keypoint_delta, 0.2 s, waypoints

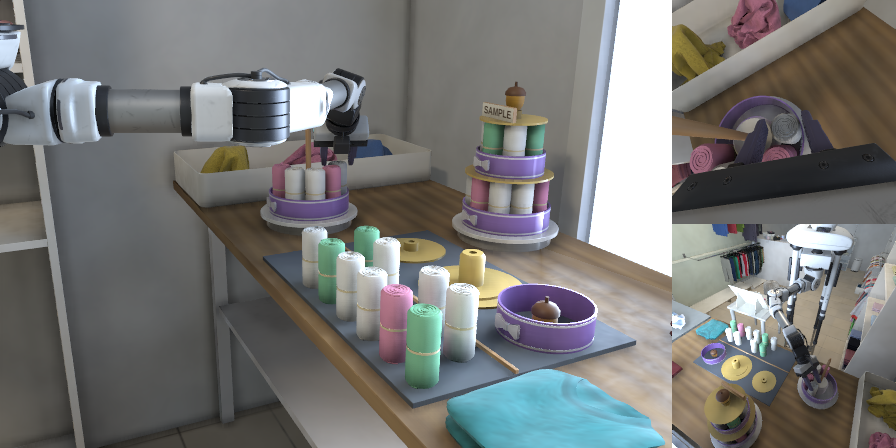R 4 306 1401, -6 75 66, 100 0 9, 47. Base. Camera 449, 0 31 95, 100 0 0

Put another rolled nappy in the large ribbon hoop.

R485471431517500508518500493 B501499500
